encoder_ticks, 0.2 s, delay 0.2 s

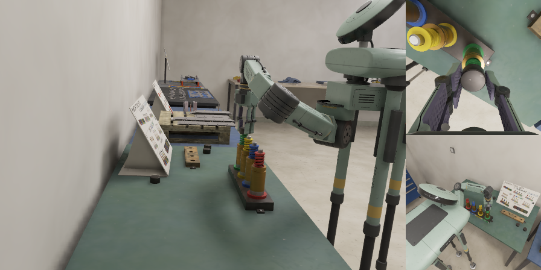R joints -43 107 60 126 -122 -103 -126, 520 -139 197, 0 0 -100, 57 -82 0, 36. Torso joints 605. Base. Camera 806 1280 485, -9 -97 -22, -100 8 5
1560,3265,2729,3478,661,879,614,36,605,0,0,2048

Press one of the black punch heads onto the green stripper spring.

1562,3274,2716,3463,648,868,618,27,605,0,0,2048
